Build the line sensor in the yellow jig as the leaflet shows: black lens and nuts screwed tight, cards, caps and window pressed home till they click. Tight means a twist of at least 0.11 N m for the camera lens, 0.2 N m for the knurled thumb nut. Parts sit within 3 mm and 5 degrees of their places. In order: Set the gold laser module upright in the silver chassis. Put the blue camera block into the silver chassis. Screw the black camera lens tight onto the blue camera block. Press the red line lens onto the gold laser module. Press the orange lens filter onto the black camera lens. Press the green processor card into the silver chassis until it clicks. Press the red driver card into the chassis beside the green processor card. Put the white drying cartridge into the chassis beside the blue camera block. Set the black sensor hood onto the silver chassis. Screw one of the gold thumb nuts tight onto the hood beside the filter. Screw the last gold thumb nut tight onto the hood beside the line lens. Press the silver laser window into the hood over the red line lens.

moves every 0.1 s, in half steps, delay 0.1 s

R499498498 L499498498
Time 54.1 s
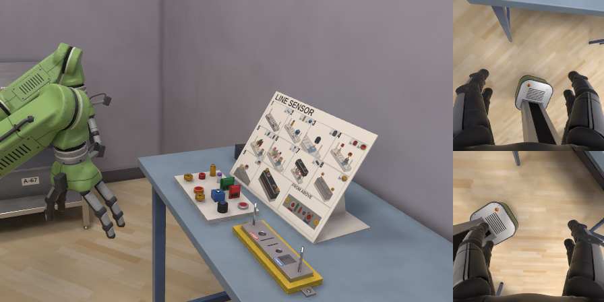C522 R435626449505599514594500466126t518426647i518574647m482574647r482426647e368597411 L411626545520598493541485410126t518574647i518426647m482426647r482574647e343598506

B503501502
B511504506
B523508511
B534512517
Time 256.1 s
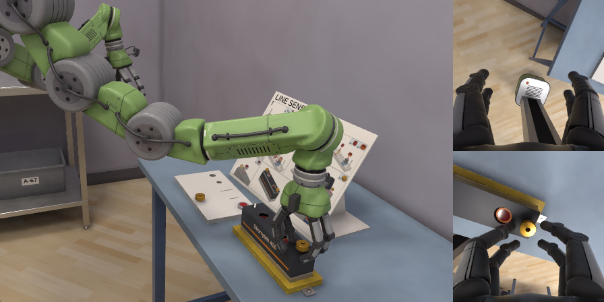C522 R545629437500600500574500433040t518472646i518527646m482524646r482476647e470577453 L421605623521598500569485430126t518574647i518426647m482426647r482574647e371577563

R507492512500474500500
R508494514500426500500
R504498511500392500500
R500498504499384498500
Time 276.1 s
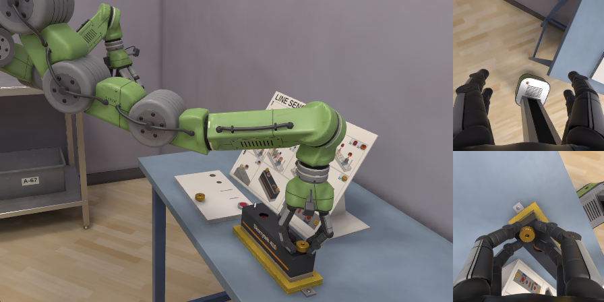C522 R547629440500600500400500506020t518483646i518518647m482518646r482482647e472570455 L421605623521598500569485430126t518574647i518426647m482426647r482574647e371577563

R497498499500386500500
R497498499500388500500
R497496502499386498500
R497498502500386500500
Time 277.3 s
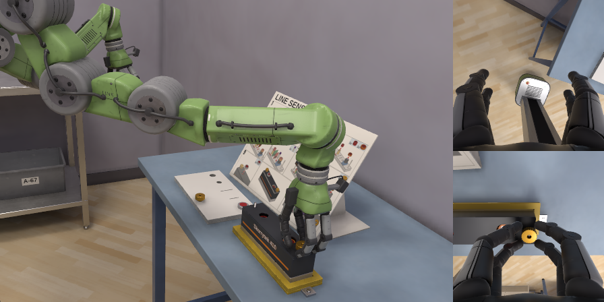C522 R547629440500600500545500411020t518483646i518518647m482518646r482482647e471564455 L421605623521598500569485430126t518574647i518426647m482426647r482574647e371577563

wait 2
R498498501
hold
Rt500505500i500495500m500495500r500505500
hold
Rt500505500i500495500m500495500r500505500
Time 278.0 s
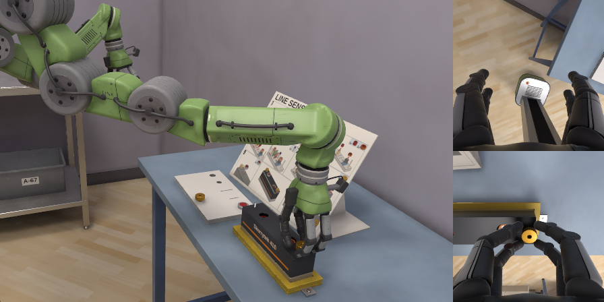C522 R547630440500600500545500411015t518485646i518516647m482516647r482485647e471564455 L421605623521598500569485430126t518574647i518426647m482426647r482574647e371577563

Rt500505500i500495500m500495500r500505500
Rt500505500i500495500m500495500r500505500
Rt500505500i500499500m500495500r500505500
Rt500501500m500495500r500505500
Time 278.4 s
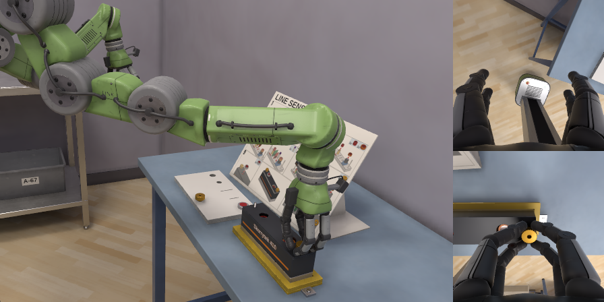C522 R547630440500600500545500411005t518491647i518512647m482510647r482490647e471564455 L421605623521598500569485430126t518574647i518426647m482426647r482574647e371577563

Rt500499500m500495500r500505500
Rt500509496i500485494m500488494r500512494
Rt500517491i500475487m500478487r500521487
R497498502500526500500t500518491i500474486m500477486r500523486
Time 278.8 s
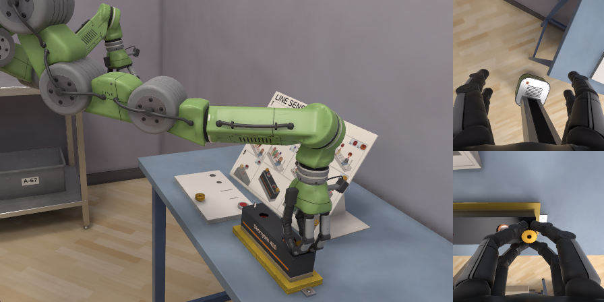C522 R547630440500600500545500411000t518493646i518510646m482506646r482495646e471564455 L421605623521598500569485430126t518574647i518426647m482426647r482574647e371577563

R496496500500570500500t500518490i500474485m500474484r500525484
R496496500499602498500t500516491i500477487m500476485r500523486
R495496499499612498500t499518490i500474485m500473483r500526484
R496496500500616500500t499520488i500471482m500470480r500529480
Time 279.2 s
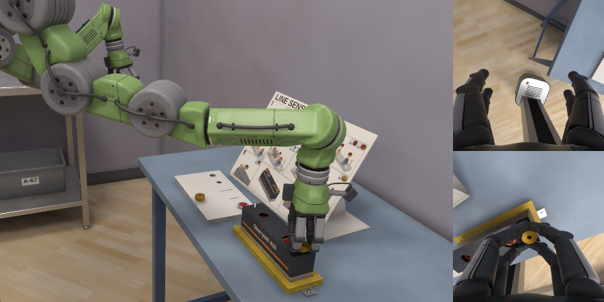C522 R547630440500600500482499402000t519496645i518506645m482506646r482496645e471566455 L422605623521598500569485430126t518574647i518426647m482426647r482574647e371577563

R496496500500616500500t499521487i500470480m500469479r500530479
R494496501500616500500
R494496501500614500500
R494496501500614500500
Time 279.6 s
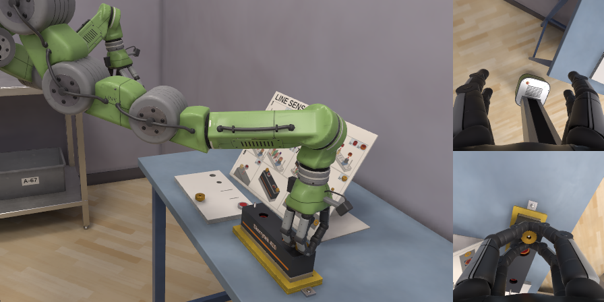C522 R548630440499600500420500440000t519496645i518505645m482505645r482496645e472568455 L422605622521598500569485430126t518574647i518426647m482426647r482574647e371577563

R494496501499616498500i500470481
R494496501499616498500
R494496501500614500500
R495496503501614502500
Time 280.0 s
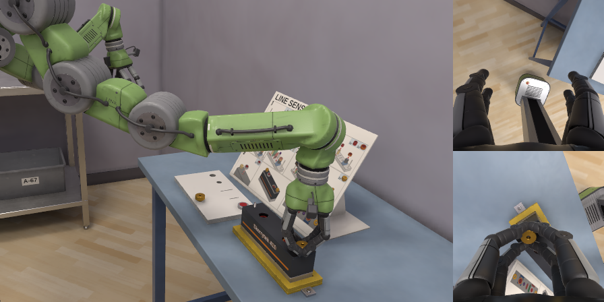C522 R547630440500600500402500522000t519496645i518505645m482505645r482496645e471571455 L421605623521598500569485430126t518574647i518426647m482426647r482574647e371577563

R495496503500614500500
R495496503500614500500
R494494501500614500500
R494494501500616500500
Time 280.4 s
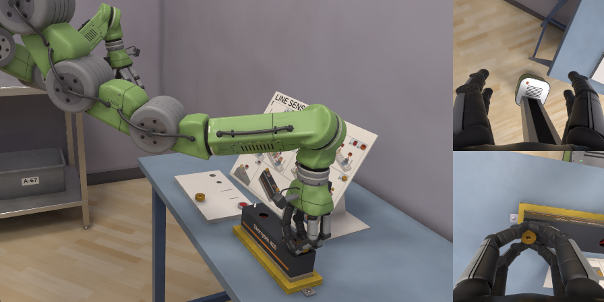C522 R548630440500600500452500588000t519496645i518505645m482505645r482496645e472573455 L422605622521598500569485430126t518574647i518426647m482426647r482574647e371577563

R495496503500616500500
R495496503500616500500
R495494503502614499500
R495494503502614499500
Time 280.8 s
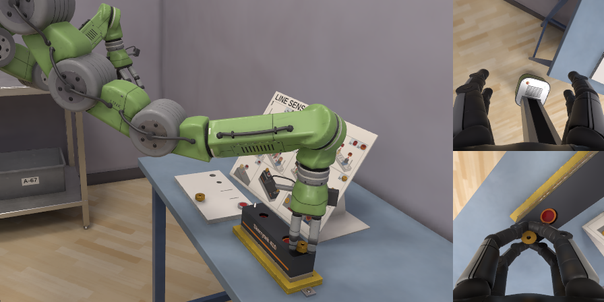C522 R548630440500600500534500594000t519496645i518505645m482506645r482496645e472575455 L422605622521598500569485430126t518574647i518426647m482426647r482574647e371577563

R495494503500614500500
R495494503500614500500
R495494503500614500500
R495494503500616500500
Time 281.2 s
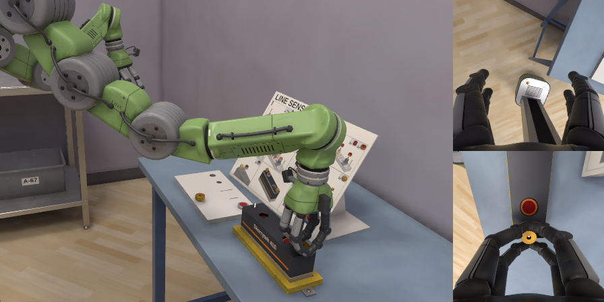C522 R547630440500600500596500526000t519496645i518505645m482506645r482496645e472577455 L421605622521598500569485430126t518574647i518426647m482426647r482574647e371577563

R495494503500616500500
R495494503499616498500
R497494502499614498500
R496494500500588500500
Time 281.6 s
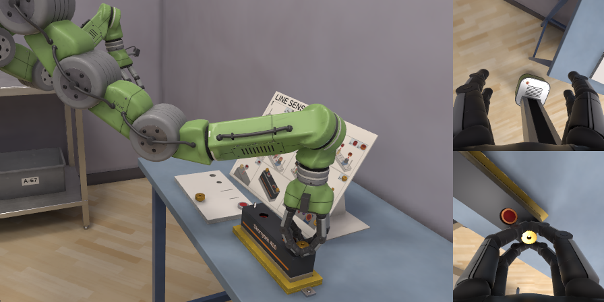C522 R547630440500600499588500453000t519496645i518505645m482506645r482496645e472577455 L422605623521598500569485430126t518574647i518426647m482426647r482574647e371577563

R496494500502544499500
hold
hold
hold
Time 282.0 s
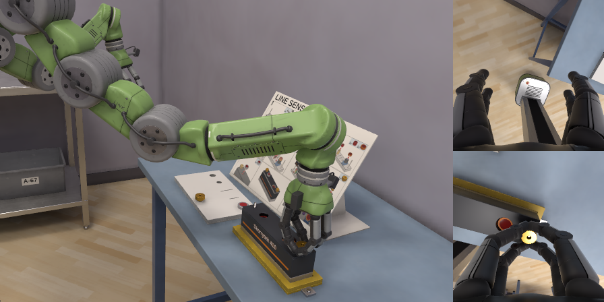C522 R547630440500600500571500429000t519496645i518505645m482506645r482496645e472578455 L422605623521598500569485430126t518574647i518426647m482426647r482574647e371577563

hold
Rt500518489i500474483m500472482r500527482
Rt500506496i500488493m500487492r500512493
Rt500492500i500505500m500505499r500494500
Rt499487501i500512501m500511501r500487501
Ri500512502
R497494499i500512502m500510502
Rt500498501i500506501m500505501
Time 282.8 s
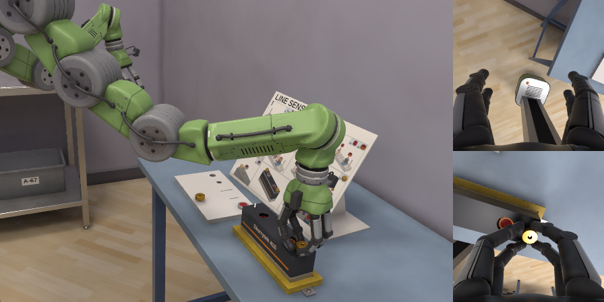C522 R547629440500600500571500429014t518484646i518514646m482514646r482486646e472578455 L421605623521598500569485430126t518574647i518426647m482426647r482574647e371577563

Ri500501501m500502501
R498496501500476500500i500499500
R498492501500430500500m500499500
R497492502500398500500
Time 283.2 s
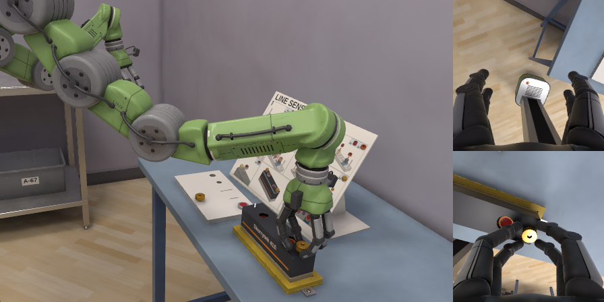C522 R547629440500600500575500434021t518482647i518519647m482518647r482483646e472578455 L421605623521598500569485430126t518574647i518426647m482426647r482574647e371577563

R496494500499388498500
R496498500499386498500
R497498499498386501500
R498498501498388501500
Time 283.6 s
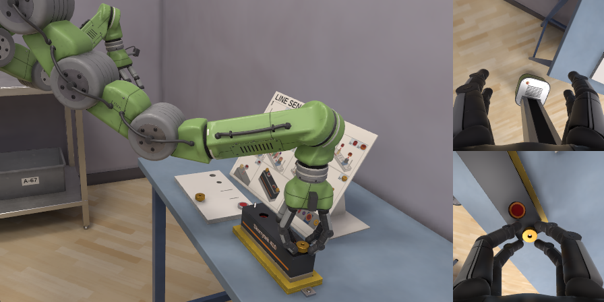C522 R547629440501600500600499509020t518482647i518518647m482518647r482483646e471577455 L421605623521598500569485430126t518574647i518426647m482426647r482574647e371577563

R498498501500386500500
R497498499500386500500
R497498499500388500500
R497498499500388500500
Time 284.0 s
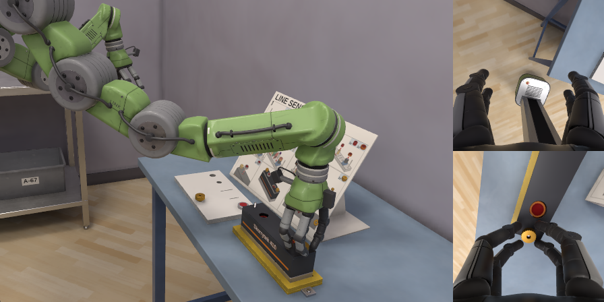C522 R547629440500600500559500581020t518482647i518518647m482518647r482483646e472576455 L421605623521598500569485430126t518574647i518426647m482426647r482574647e371577563

R496498500500386500500
R497498502500386500500
R498496501500386500500
R498496501500386500500
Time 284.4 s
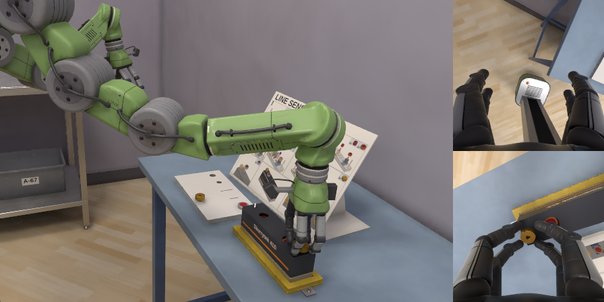C522 R547629440500600501479499598020t518482647i518518647m482518647r482483646e472574455 L421605623521598500569485430126t518574647i518426647m482426647r482574647e371577563

R497498499500388500500
R497498499499386498500
R498498501499386498500
R497498502500388500500
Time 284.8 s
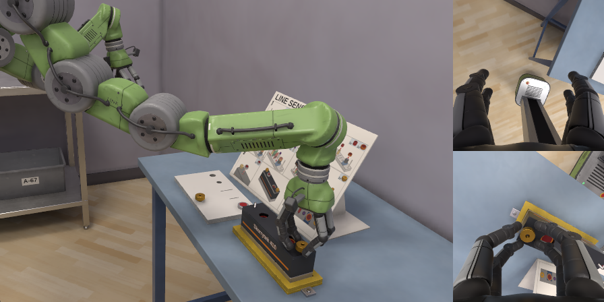C522 R547629440500600500412500548020t518482647i518518647m482518647r482483646e472572455 L421605623521598500569485430126t518574647i518426647m482426647r482574647e371577563

R497498502500386500500
R496498500500386500500
R497498499500386500500
R497496499499386498500
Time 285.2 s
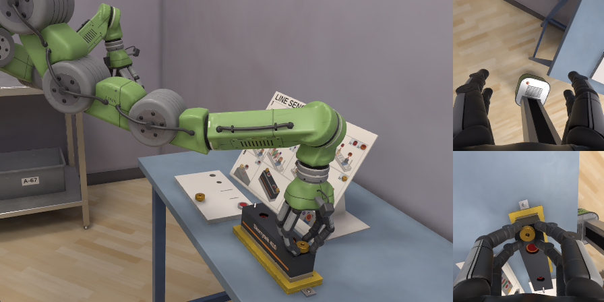C522 R547629440499600500406499466020t518482647i518518647m482518647r482483646e472570455 L421605623521598500569485430126t518574647i518426647m482426647r482574647e371577563

R498496501499388498500
R497498502500388500500
R497498499500386500500
R497500499500386500500
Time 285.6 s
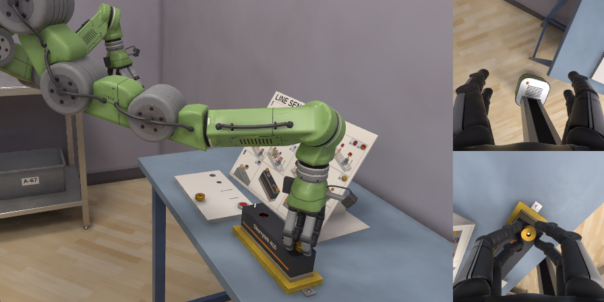C522 R547628440500600500463500407020t518482647i518518646m482518647r482483646e471567455 L421605623521598500569485430126t518574647i518426647m482426647r482574647e371577563

R498502501500388500500
R498504501500412500500
R497502499500456500500
hold
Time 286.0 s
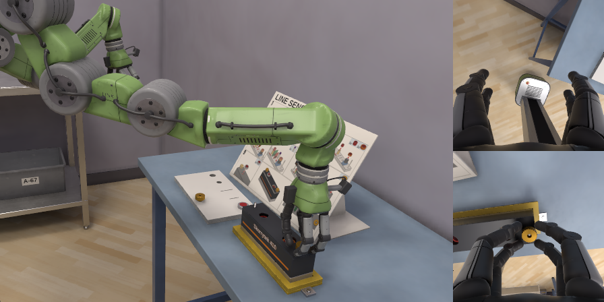C522 R547629440500600500539500408020t518482647i518518647m482518647r482483646e471565455 L421605623521598500569485430126t518574647i518426647m482426647r482574647e371577563

hold
hold
hold
Rt500506500i500495500m500494500r500504500
hold
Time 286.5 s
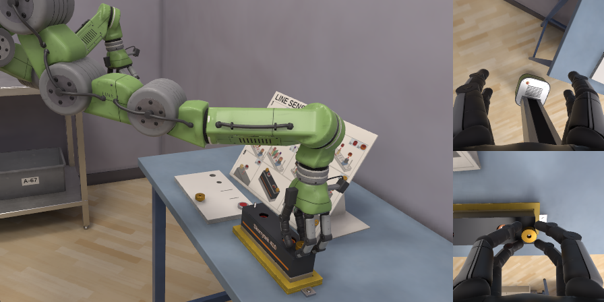C522 R547629440500600500544500410020t518482647i518518646m482517647r482483646e471565455 L421605623521598500569485430126t518574647i518426647m482426647r482574647e371577563

Rt500506500i500495500m500494500r500504500
Rt500506500i500495500m500494500r500504501
Rt500506500i500495500m500494500r500504501
Rt500506500i500495500m500494500r500505500
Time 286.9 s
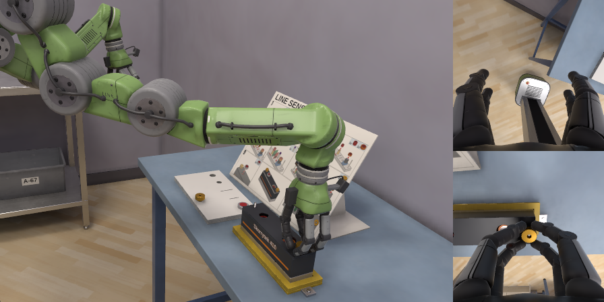C522 R547629440500600500544500410005t518491647i518512647m482510647r482488647e471565455 L421605623521598500569485430126t518574647i518426647m482426647r482574647e371577563

Ri500495500r500506500
Ri500494499m500497499r500506499
R496498500t500507496i500491496m500490495r500508496
Rt500516492i500479489m500478488r500520489
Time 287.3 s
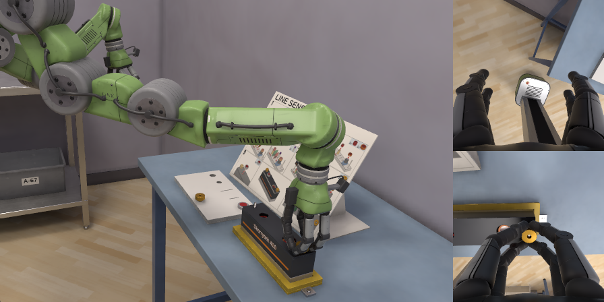C522 R547629440500600500544500410000t518494648i518508647m482506647r482493647e471565455 L421605623521598500569485430126t518574647i518426647m482426647r482574647e371577563

Rt500524485i500468479m500467478r500531479
Rt500522486i500468478m500465476r500533478
R496496500500524500500i500469479m500468478r500529480
R496496500500568500500
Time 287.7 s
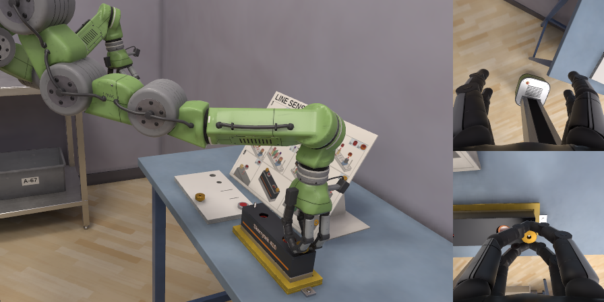C522 R547630440500600500542500409000t519499645i518505645m482503646r482497644e471565455 L422605623521598500569485430126t518574647i518426647m482426647r482574647e371577563

R496496500500600500500m500467477
R496496500500610500500r500529481
R496498500500612500500
R494496501500612500500
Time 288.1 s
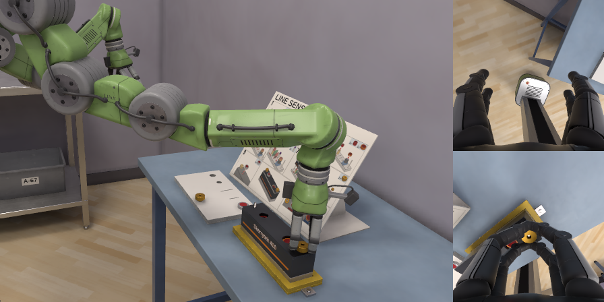C522 R548630440500600500472500404000t520499645i518505646m482504646r482497644e472567455 L422605623521598500569485430126t518574647i518426647m482426647r482574647e371577563

R494496501500612500500
R494498501500612500500
R494498501500614500500m500466476
R494496501500612500500
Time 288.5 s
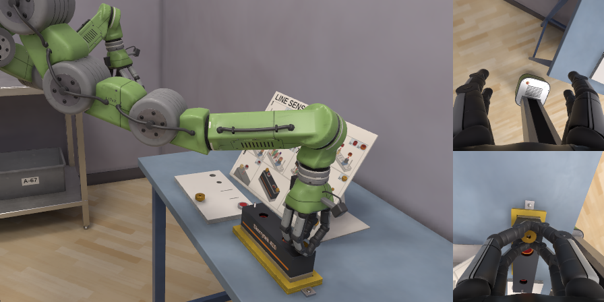C522 R548630440500600500410500456000t520499645i518506646m482505647r482497644e472570455 L422605622521598500569485430126t518574647i518426647m482426647r482574647e371577563

R494496501500612500500
R496498500500612500500
R496498500500612500500i500467478
R496496500500610500500
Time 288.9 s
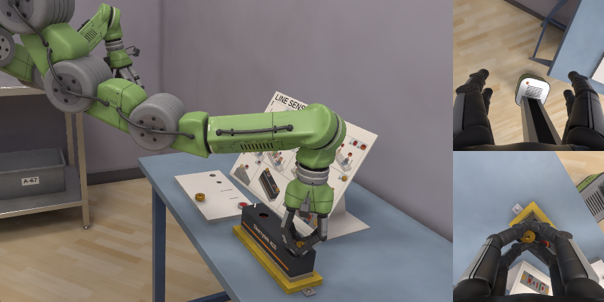C522 R547630440500600501407500537000t520498645i518507646m482505647r482498644e472572455 L421605623521598500569485430126t518574647i518426647m482426647r482574647e371577563

R497496499500610500500m500465475
R499498498500612500500
R498498497500612500500
R496496498500610500500
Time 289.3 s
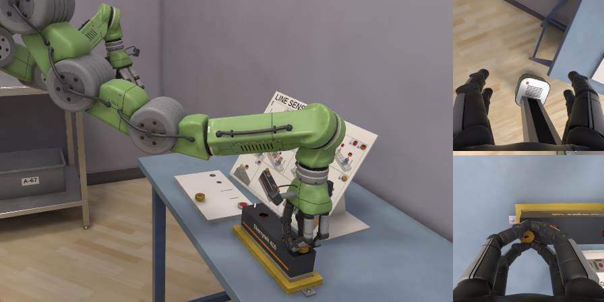C522 R547630441500600501464499593000t520499645i518507647m482506648r482498644e472574455 L421605623521598500569485430126t518574647i518426647m482426647r482574647e371577563

R495498496500610500500
R495498499500612500500r500527482
R495498499500612500500
R495498499500610500500
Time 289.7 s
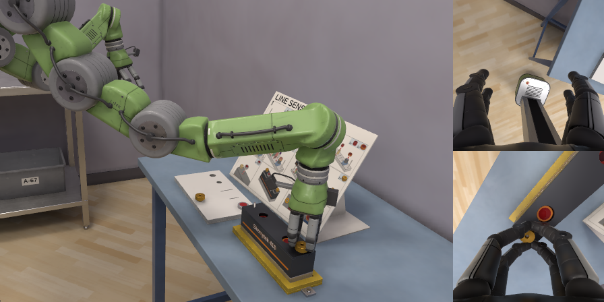C522 R548629440500600500545500589000t520500644i518507647m482506648r482499643e472576455 L421605623521598500569485430126t518574647i518426647m482426647r482574647e371577563

R494498501500610500500i500466477
R494498501500612500500
R494498501500612500500
R494498501500610500500t498518489
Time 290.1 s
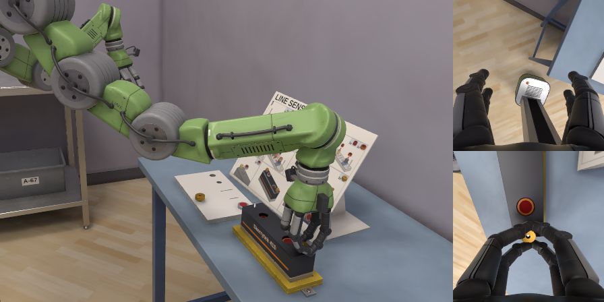C522 R548629440500600500596500527000t520501643i518507647m482507648r482499643e472577455 L422605622521598500569485430126t518574647i518426647m482426647r482574647e371577563

R495498503502610499500
R495498503502610499500
R495498503500586500500
R495498503500542500500
